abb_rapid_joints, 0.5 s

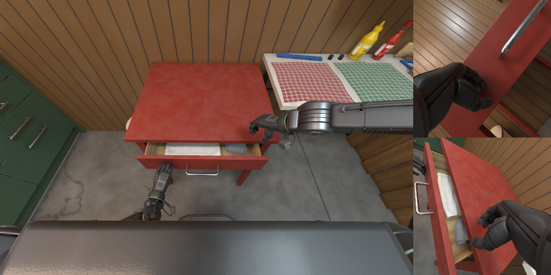R joints 125 63 -146 135 53 -32 48, 410 -182 904, 0 0 -100, 77 63 0, 29, tips 13 18 105, 18 60 105, 3 61 106, -10 61 102, -23 62 92. L joints -14 42 -52 101 -97 -49 115, 361 169 686, 75 -1 -66, -64 27 -72, 21, tips 13 -22 105, 18 -57 106, 4 -55 104, -11 -57 102, -23 -59 92. Torso joints 690. Base. Head 0 57. Camera 121 0 1346, 54 0 -84, 0 -100 0
T_ROB_R: MoveAbsJ [124.9,62.8,-146.1,134.7,53.4,-31.8,48.4], vmax, fine, tool0;
T_ROB_R: g_MoveTo 29.2;
T_ROB_R: Set_thumb [12.6,18.3,104.6];
T_ROB_R: Set_index [17.6,59.6,105.2];
T_ROB_R: Set_middle [3.0,60.6,105.6];
T_ROB_R: Set_ring [-10.3,60.5,102.4];
T_ROB_R: Set_little [-23.1,61.9,92.1];
T_ROB_L: MoveAbsJ [-14.1,41.9,-52.0,101.1,-97.4,-49.2,115.1], vmax, fine, tool0;
T_ROB_L: g_MoveTo 21.4;
T_ROB_L: Set_thumb [12.6,-22.1,104.6];
T_ROB_L: Set_index [17.6,-57.0,105.6];
T_ROB_L: Set_middle [3.7,-55.3,104.3];
T_ROB_L: Set_ring [-10.6,-56.7,102.1];
T_ROB_L: Set_little [-23.0,-59.3,91.7];
Set_torso [689.7];
Set_base [0.0,0.0,0.0];
Set_head [0.1,57.2];

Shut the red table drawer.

T_ROB_R: g_MoveTo 28.5;
T_ROB_R: Set_thumb [12.6,18.1,104.6];
T_ROB_R: Set_index [17.7,59.5,105.2];
T_ROB_R: Set_ring [-10.6,60.1,102.3];
T_ROB_R: Set_little [-23.0,61.8,92.1];
T_ROB_L: MoveAbsJ [-5.0,38.0,-49.7,95.1,-92.4,-41.3,114.0], vmax, fine, tool0;
T_ROB_L: g_MoveTo 22.7;
T_ROB_L: Set_thumb [12.7,-22.4,104.9];
T_ROB_L: Set_middle [2.7,-58.9,106.3];
T_ROB_L: Set_ring [-10.6,-57.1,102.1];
T_ROB_L: Set_little [-22.9,-58.9,91.7];
Set_base [-0.1,0.0,0.0];
Set_head [0.2,57.3];
